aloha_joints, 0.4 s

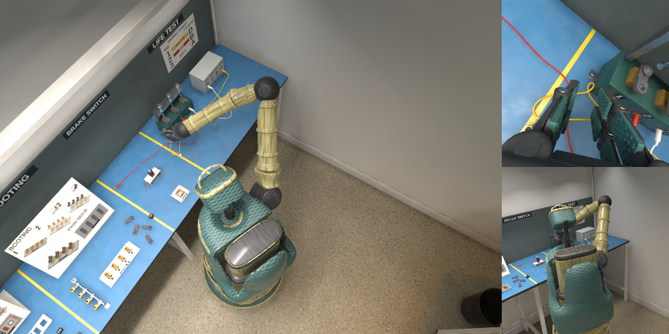R joints 146 27 43 125 -95 -40 56, 686 -33 107, 56 17 -81, 56 -80 21, 30. Torso joints 464. Base. Camera -419 204 1847, 35 -25 -90, -59 -80 -1
[2.543, 0.475, 0.755, 2.183, -1.654, -0.692, 0.973, 0.26, 0.464, 0.000, 0.000, 0.000]

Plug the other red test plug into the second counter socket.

[2.509, 0.342, 0.835, 2.146, -1.744, -0.615, 0.958, 0.33, 0.463, 0.000, 0.000, 0.000]
